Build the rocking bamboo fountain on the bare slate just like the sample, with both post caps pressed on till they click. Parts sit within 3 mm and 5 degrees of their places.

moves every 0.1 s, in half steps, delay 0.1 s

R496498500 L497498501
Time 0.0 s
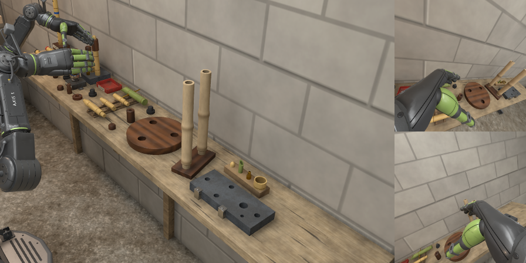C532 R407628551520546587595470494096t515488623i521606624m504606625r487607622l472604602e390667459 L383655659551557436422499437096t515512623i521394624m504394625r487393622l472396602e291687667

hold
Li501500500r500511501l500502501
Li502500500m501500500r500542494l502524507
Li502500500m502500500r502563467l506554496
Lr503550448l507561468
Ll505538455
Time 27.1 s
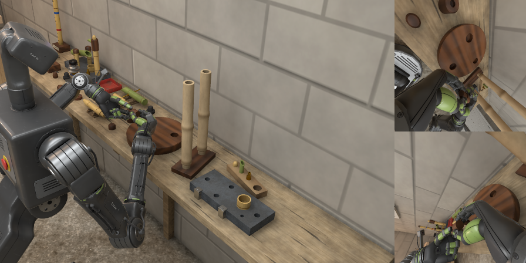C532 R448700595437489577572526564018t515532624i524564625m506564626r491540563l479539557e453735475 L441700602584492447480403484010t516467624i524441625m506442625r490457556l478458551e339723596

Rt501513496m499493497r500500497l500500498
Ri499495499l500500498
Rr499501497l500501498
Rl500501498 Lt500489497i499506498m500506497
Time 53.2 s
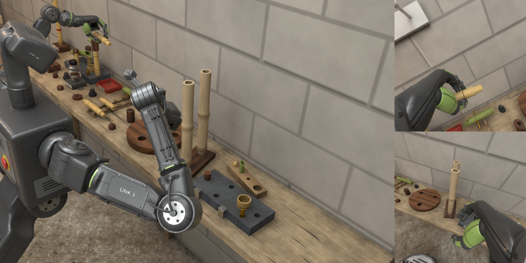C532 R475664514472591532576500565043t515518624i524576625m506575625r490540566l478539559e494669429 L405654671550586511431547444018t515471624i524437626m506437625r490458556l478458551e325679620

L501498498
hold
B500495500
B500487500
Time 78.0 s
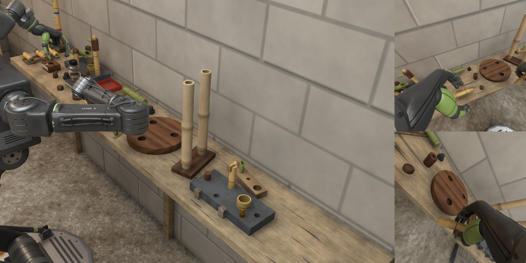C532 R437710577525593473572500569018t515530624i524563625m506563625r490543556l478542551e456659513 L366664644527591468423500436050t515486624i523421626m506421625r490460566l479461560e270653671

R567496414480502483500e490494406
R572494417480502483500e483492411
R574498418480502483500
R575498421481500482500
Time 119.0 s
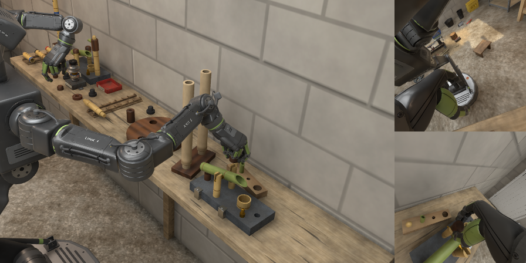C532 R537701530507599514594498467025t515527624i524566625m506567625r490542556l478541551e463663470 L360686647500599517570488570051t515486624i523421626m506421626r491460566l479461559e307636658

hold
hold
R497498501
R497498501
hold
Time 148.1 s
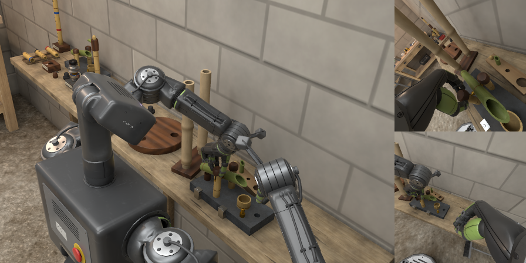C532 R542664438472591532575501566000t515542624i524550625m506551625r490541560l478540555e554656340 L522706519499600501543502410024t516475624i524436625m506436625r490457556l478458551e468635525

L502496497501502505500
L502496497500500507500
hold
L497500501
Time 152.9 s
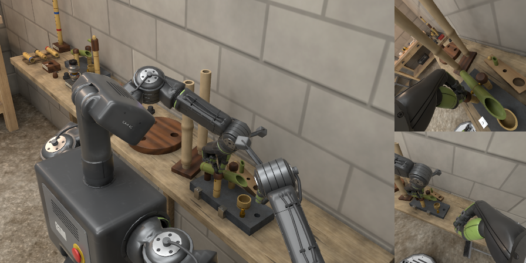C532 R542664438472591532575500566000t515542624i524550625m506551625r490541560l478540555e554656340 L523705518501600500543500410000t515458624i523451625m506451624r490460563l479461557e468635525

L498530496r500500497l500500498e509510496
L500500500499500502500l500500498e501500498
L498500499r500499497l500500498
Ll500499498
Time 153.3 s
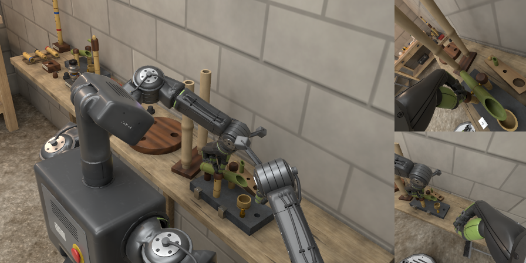C532 R542664438472591532575500566000t515542624i524550625m506551625r490541560l478540555e554656340 L523705518501600501543500410000t515458624i523451625m507452625r490460560l479460554e468635525

Lr500499498l500499498
Lr500499498
Ll500499499
R495500504 L497496498r500499499l500499499
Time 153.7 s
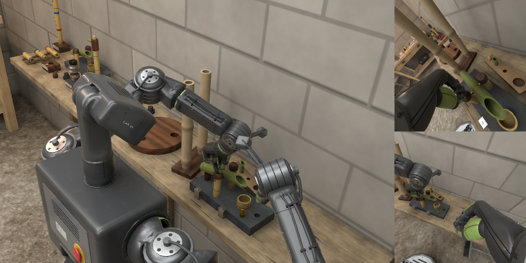C532 R542664438472591532575501566000t515542624i524550625m506551625r490541560l478540555e554656340 L524705518501600501543501410000t515458624i523451625m507452625r490459557l478459552e468635525

R490506517t500495501i501506501m500506501r500500502l501500501 L497478498497500501500r499498499
R482516534502500501500t500483501i501518501m500514500r500499503l500500503 L496454500498502499500
R473524554503500502500t500475501i501521501m500524500r500498504 L494428503499504497500
R468530567503500502500t500480500i500519499r500499503l500500503 L491412504498510496500e472450497
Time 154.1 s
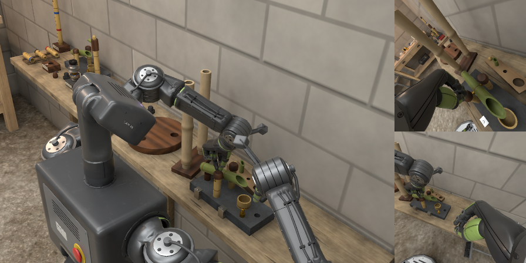C532 R540667443471590532575501566014t515532625i525561626m506561625r490540563l478540557e558655346 L523699518501600500542500409000t515458623i523451625m507451625r490457556l478458551e465631525

R463536578i499512499m500512500r500500502 L484398504497518494500e452422490
R462540584503500502500 L475394506498524492500e434408486
R460540583r500501501 L465394507496530491500e418426498
R460538583503500502500 L457398510495532488500t500495499i499502499m499502499r500499498l500499498e407454515
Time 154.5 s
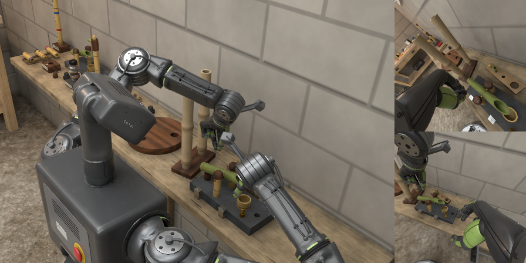C532 R534674458470589534575501566044t515517624i524576625m506577625r490540565l478540559e565655361 L521680519505600498532497405000t515458623i523451625m507451625r490457556l478458551e456618524

R462540584503500502500 L449408512494534487500t500498500i500501500m499500500r500500501l501500500e401474525
R463538583503500502500l501499501 L445420514495536488500t500499499i500501500r500501502l501501502
R466534573 L443434513495536488500r500502504l501502504
R472530560503500502500 L442442512495534488500t500497499r500501503
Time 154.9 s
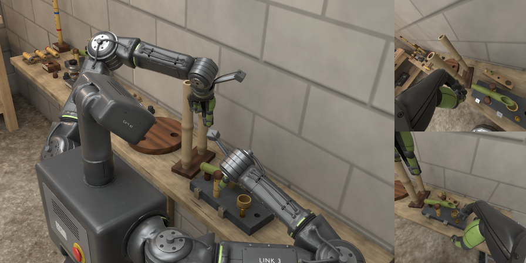C532 R525684478468588535575501566046t515517624i524577625m506577625r490540566l479539560e569660389 L510659522513599492503491400000t515459624i524450626m506451625r490457557l478459552e430611530

R479522543 L439452513495534488500r500501502
R485512529 L439460513495536488500i499502499r500500501l501500501
R493504512 L439470513495536488500r500500501
L439478513495536488500
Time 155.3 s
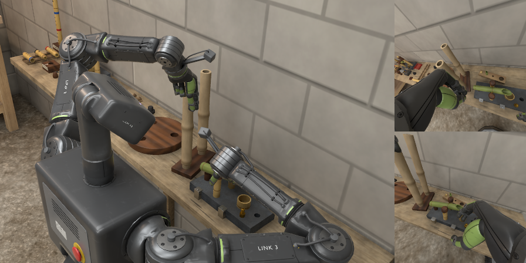C532 R521688487467587536575501567046t515517624i524577625m506577625r490540566l479539560e569662396 L499650524518597485479489403000t515459624i524450626m506451625r490459559l478460554e414616535

L437486512495534488500l500500501
L439492513495534488500
L439500513495536488500
L439508513495536488500
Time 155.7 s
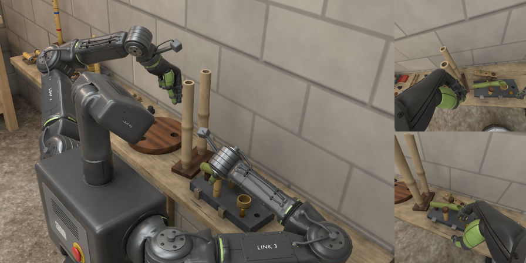C532 R521688487467587536575501566046t515517624i524577625m506577625r490540566l479539560e569662396 L486647527522595476454489412000t515459624i523450625m506451625r490458560l478460555e396628538

L442514512495536488500
L443520510495536488500
L446526510495534488500
L448530509495536488500
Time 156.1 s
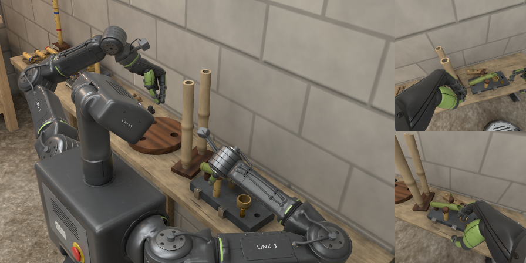C532 R521688487467587536575501566046t515517624i524577625m506577625r490540566l479539560e569662396 L473650530522592467431491428000t515459624i523450625m506451625r490458560l478460555e380644537

L453536509495536488500
L458538508495534488500
R501498498 L466538506497532489500
L475532504498528492500
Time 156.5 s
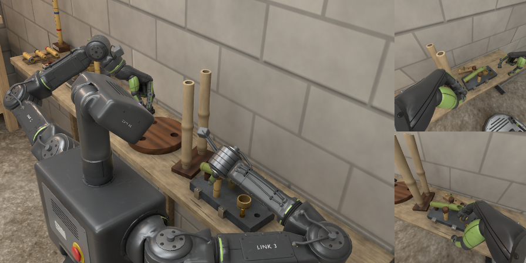C532 R521688487467587536575501566046t515517624i524577625m506577625r490540566l479539560e569662396 L463658532521588458414495449000t515459624i523450625m506451625r490458560l478460555e369657532

L485522503497520494500
L491514499498514496500
L497506498
hold
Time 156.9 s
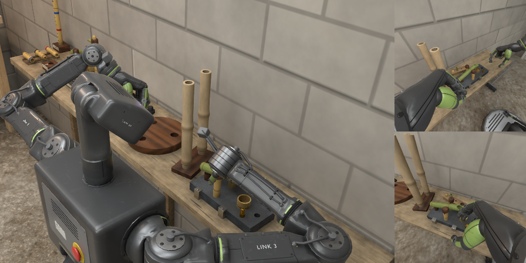C532 R521688487467587536575501566046t515517624i524577625m506577625r490540566l479539560e569662396 L459664533518586452407499463000t515459624i523450625m506451625r490458560l478460555e365662529

hold
hold
L499498497501500498500
L502498497
L503498495500500500500
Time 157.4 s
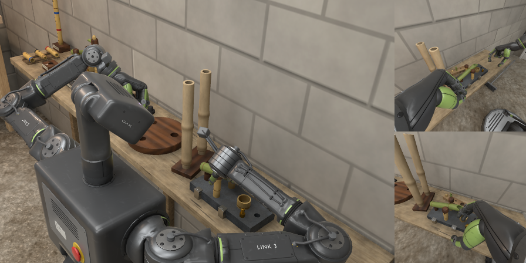C532 R521688487467587536575501566046t515517624i524577625m506577625r490540566l479539560e569662396 L459664533518586453407500464000t515459624i523450625m506451625r490458560l478460555e365662529

hold
hold
hold
B500501500
B500504500
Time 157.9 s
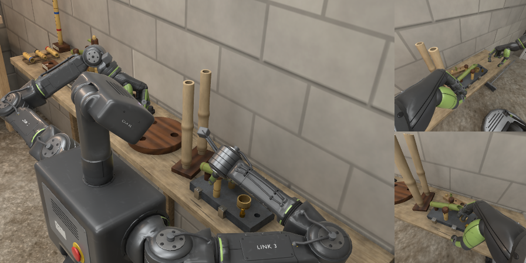C532 R521688487467587536575501566046t515517624i524577625m506577625r490540566l479539560e569662396 L459664533518586452407499464000t515459624i523450625m506451625r490458560l478460555e365662529

B500510500
L498498499 B500516500
B500521499
B500526499
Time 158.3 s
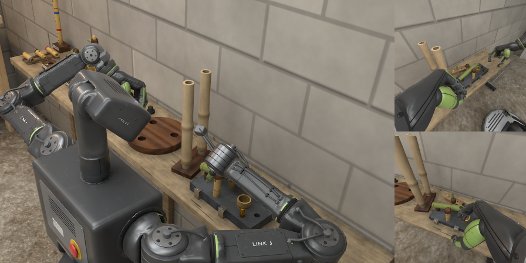C532 R518688491467587537575501566046t515517624i524577625m506577625r490540566l479539560e566662399 L456664536518586453407499464000t515459624i523450625m506451625r490458560l478460555e363662532

B500532499
B500536499
B500540499
B500545499
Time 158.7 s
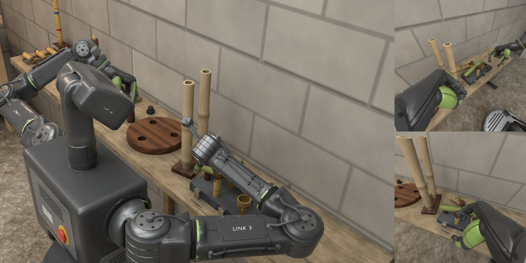C532 R508688503467587537575501566046t515517624i524577625m506577625r490540566l479539560e555662412 L446664548518586452407499464000t515459624i523450625m506451625r490458560l478460555e352662545

B500550499
B500553499
B500556499
B500558498
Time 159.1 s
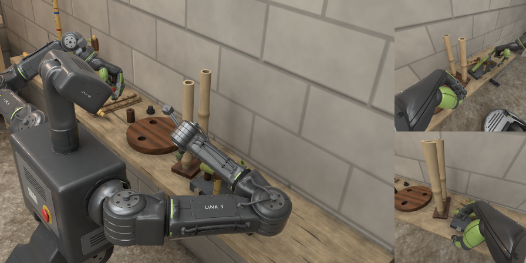C532 R495688517467587537575501566046t515517624i524577625m506577625r490540566l479539560e544662424 L433664563518586452407499464000t515459624i523450625m506451625r490458560l478460555e341662558

B500560498
B500563498
B500565499
B500566499
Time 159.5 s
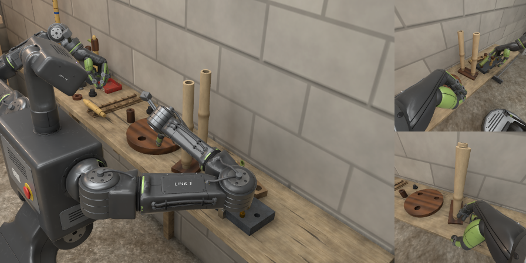C532 R476688539467587537576501565046t515517624i524577625m506577625r490540566l479539560e522662448 L414664586517586452406499465000t515459624i523450625m506451625r490458560l478460555e320662583

B500566499
R500498496502500501500 B500567498
B500566498
B500565498
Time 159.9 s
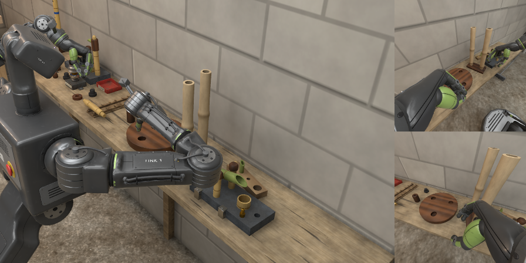C532 R459688558467587537576501565046t515517624i524577625m506577625r490540566l479539560e508663464 L398664605517586452406499465000t515459624i523450625m506451625r490458560l478460555e306662600

B500564498
R501500498 B500562499
B500561499
B500558499
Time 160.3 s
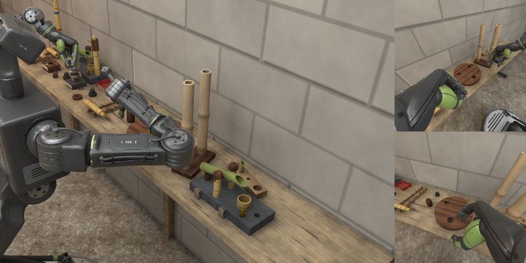C532 R442688579467587538576501565046t515517624i524577625m506577625r490540566l479539560e490663484 L381664626517586452406499466000t515459624i523450625m506451625r490458560l478460555e289662621

B500555498
B500551498
B500547499
B500543499
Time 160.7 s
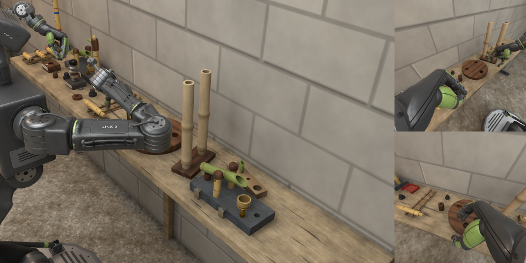C532 R428688596468587538576501564046t515517624i524577625m506577625r490540566l479539560e475663502 L367664643517586452406499466000t515459624i523450625m506451625r490458560l478460555e275662640

B500539499
B500535499
B500529499
B500524499
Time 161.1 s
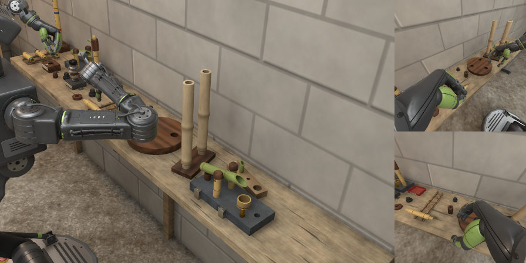C532 R417688609468587538577501564046t515517624i524577625m506577625r490540566l479539560e464663514 L357664656517586452406499467000t515459624i523450625m506451625r490458560l478460555e264661653

B500519500
B500514500
B500508500
hold
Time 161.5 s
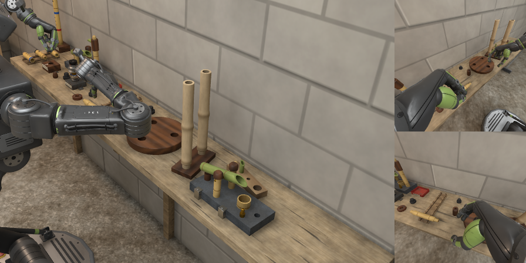C532 R413688614468587538577501564046t515517624i524577625m506577625r490540566l479539560e458663521 L352664661517586452406499467000t515459624i523450625m506451625r490458560l478460555e258661660

hold
hold
hold
hold
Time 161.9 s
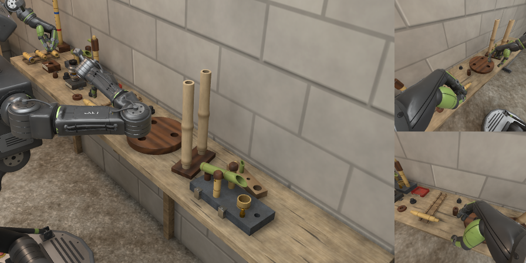C532 R413688614468587538577501564046t515517624i524577625m506577625r490540566l479539560e458663521 L352664661516586452406499467000t515459624i523450625m506451625r490458560l478460555e258661661

hold
hold
hold
R494508510
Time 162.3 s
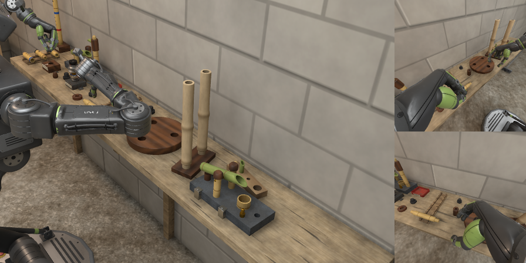C532 R413688614468587538577501564046t515517624i524577625m506577625r490540566l479539560e458663522 L352664662517586452406499467000t515459624i523450625m506451625r490458560l478460555e258662661

R487518530502500501500
R478528550503500502500
R472536563
R467540571503500502500
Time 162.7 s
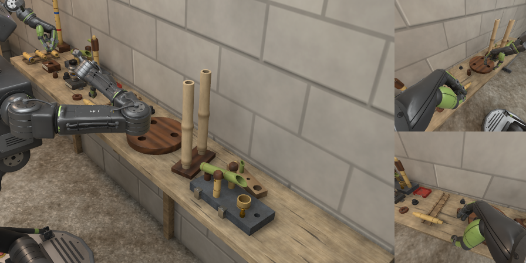C532 R409693622467586539577500564046t515517624i524577625m506577625r490540566l479539560e457666529 L352664661517586452406499467000t515459624i523450625m506451625r490458560l478460555e258662661

R467542576e473528577
R466542577503500502500e471524573
R465542579503500502500e468526569
R465544579503498502500e462528568 L499498497
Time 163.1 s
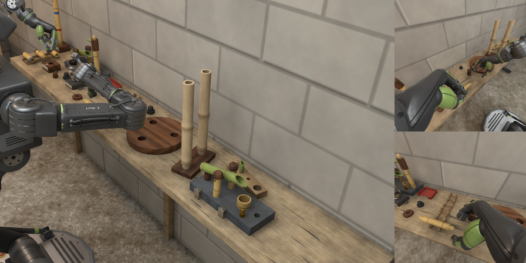C532 R402702640465585540576501565046t515517624i524577625m506577625r490540566l479539560e451672545 L352664662516586452406499467000t515459624i523450625m506451625r490458560l478460555e258662661

R465544579503500502500
R466546577503500502500
R465548575505500503500
R473550561e459528541
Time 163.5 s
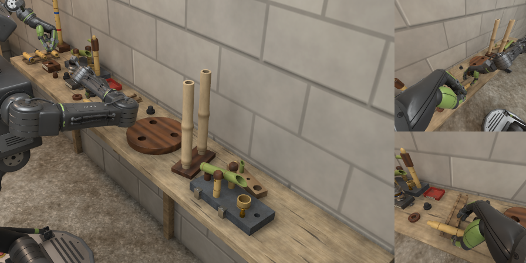C532 R395713657464584541576501565046t515517624i524577625m506577625r490540566l479539560e442678559 L352664662517586452406499467000t515459624i523450625m506451625r490458560l478460555e258662661

R482550543504500500500
R492542521
R498532503
R501516498
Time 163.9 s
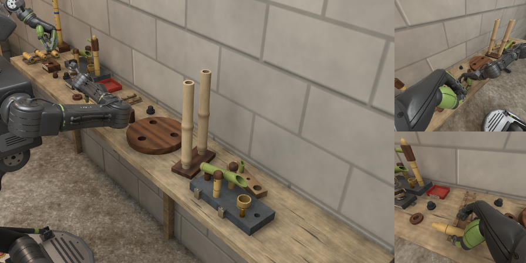C532 R391723666463583543576500565046t515517624i524577625m506577625r490540566l479539560e435684566 L352664662517586452406499467000t515459624i523450625m506451625r490458560l478460555e258662661

R501504498
R499498497
hold
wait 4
R499496497
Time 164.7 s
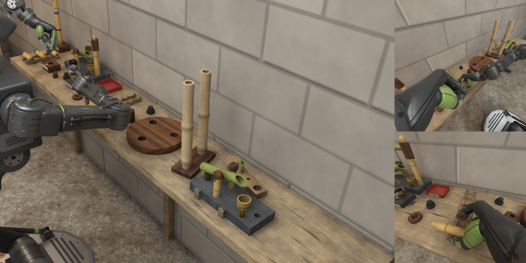C532 R391724665463583543576500565046t515517624i524577625m506577625r490540566l479539560e435686565 L352664662517586452406499467000t515459624i523450625m506451625r490458560l478460555e258662661

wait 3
R499512497t500505500i500495500m500495500
R499526497500498500500
R499534497t500505500i500495500m500495500
R499532497t500504500i500495500m500495500
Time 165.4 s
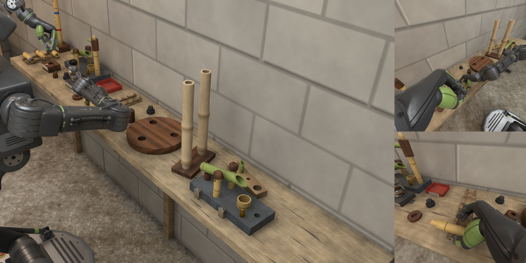C532 R391727665463583542575500566039t515520624i524573625m506573625r490540566l479539560e434687565 L352664662517586452406499467000t515459624i523450625m506451625r490458560l478460555e258662661

R499524497t500504500i500495500m500495500e495508501
R499512497t500504500i500495500m500495500
Rt500504500i500495500m500495500
Rt500505500i500495500m500495500
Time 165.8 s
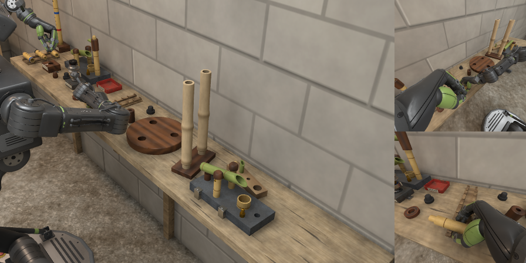C532 R391733665463583542575500566027t515525624i524567625m506567625r490540566l479539560e433690565 L352664662517586452406499467000t515459624i523450625m506451625r490458560l478460555e258662661

Rt500505500i500495500m500495500
Rt500505499i499498499m500498499l500500499
Rt501513496i499495498m500495497r500500498l500500498
Rt502521493i498491497m499492496r500500497l500500497
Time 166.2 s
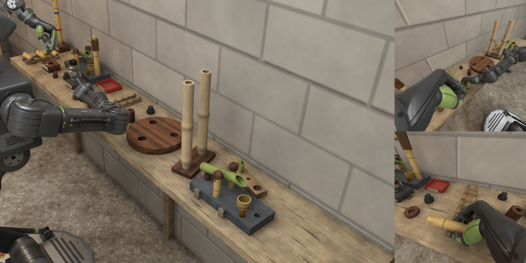C532 R391733665463583542575500566023t515527625i524564626m506564626r490540566l479539559e434690565 L352664662517586452406499467000t515459624i523450625m506451625r490458560l478460555e258662661

Rt502521493i498490497m499491496r500500497l501500497
Rt502518495r500500497
Rt501514496i499491497m500492497r500500497l501501497
Rr500500497
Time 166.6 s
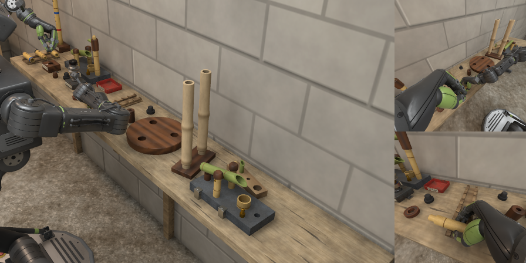C532 R391733665463583542575500566021t515528624i523564625m506564625r490540562l479539556e433690565 L352664662517586452406499467000t515459624i523450625m506451625r490458560l478460555e258662661

R499494497i500492498r500500497l500500498
R499476497m500493498r500501497l500500498
R503456495
R506434482
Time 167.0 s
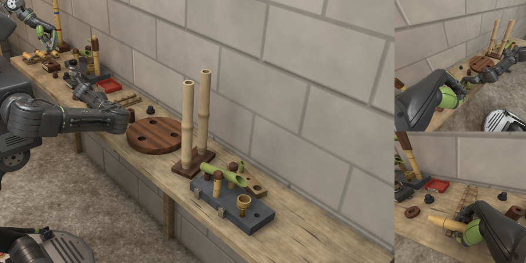C532 R391731665463583542575500566022t515528624i524564625m506564625r490540559l479539553e434689565 L352664662517586452406499467000t515459624i523450625m506451625r490458560l478460555e258662661

R511422465m500493497r499501498l500501499e530458485
R521420445498500499500t501516496i498492498m500492497e541454471
R528424428497500498500t501518494i498491497m500491496l500501499e545454459
R534430418492502493500t501520494i498490497m499490496r500501499l500501499e546450453
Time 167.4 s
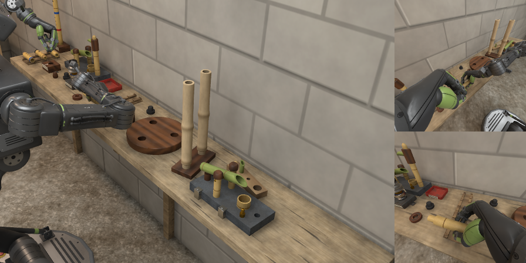C532 R394714657464583542575500566021t515528624i524564625m506564625r490542557l479541552e443679558 L352664662517586452406499467000t515459624i523450625m506451625r490458560l478460555e258662661

R536440415490502489500t502521494i498489497e538450455
R539444411488502488500t502521493r500501499e537450450
R541450411487502487500e535450444
R547454409487502487500e532456438
